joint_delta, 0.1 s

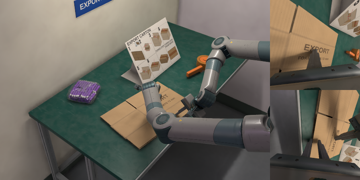R joints 68 28 -109 121 -151 93 30, 532 -128 28, 51 -16 -85, 81 -25 53, 25. L joints 64 4 -85 59 83 -50 58, 691 -164 28, 9 -55 -83, 13 -82 55, 0. Torso joints 744. Base. Camera 176 1020 1204, 37 -67 -64, -88 -48 0

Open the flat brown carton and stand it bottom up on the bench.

R513501503518496524504499 L498496498492500500497500 B500500500
